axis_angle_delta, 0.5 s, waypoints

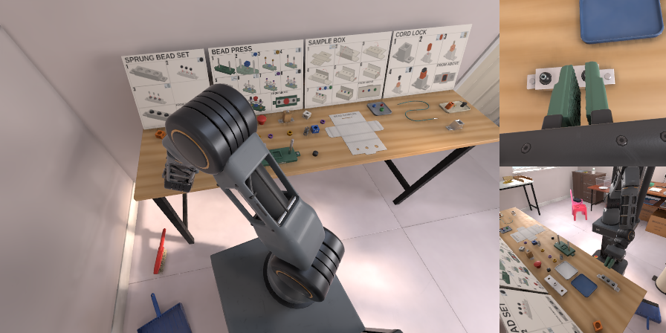R 526 201 92, 81 -7 -58, -9 -100 0, 9. Camera 8 141 703, 54 -20 -81, -35 -94 0

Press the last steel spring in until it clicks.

position: -2.7 0.3 1.5; rotation: -0.96 0.16 0.21 0.4; gripper: 7.2
